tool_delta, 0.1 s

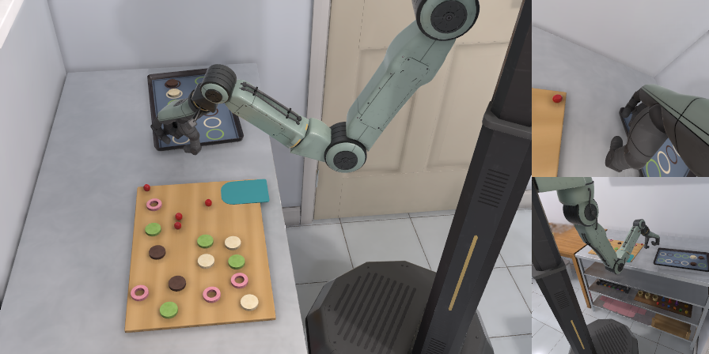R -225 948 1177, -2 100 2, -86 -3 51, 28, tips 22 24 129, 22 89 130, 8 53 90, -14 49 80. Base. Camera 1796, 0 67 75, 100 0 0

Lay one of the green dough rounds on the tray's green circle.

R550478499500501497500t500500500i500500500m500500499r500500499 B500500500
